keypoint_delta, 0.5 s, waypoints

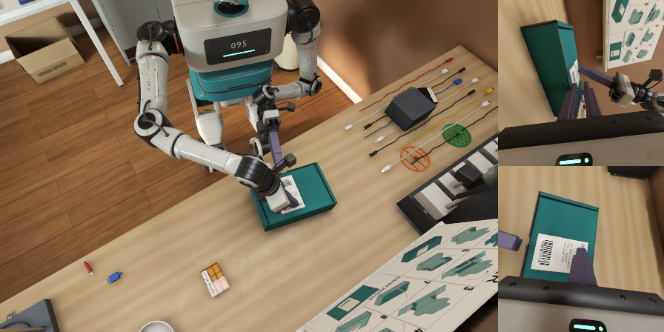R 133 839 290, 50 87 0, 31 -18 -93, 0. L 94 830 415, 17 12 -98, 4 -99 -12, 14. Base. Camera 929, 0 90 44, 100 0 0

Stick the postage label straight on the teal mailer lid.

R492503520499502501500502501 L502526496499501500499501500 B500500500
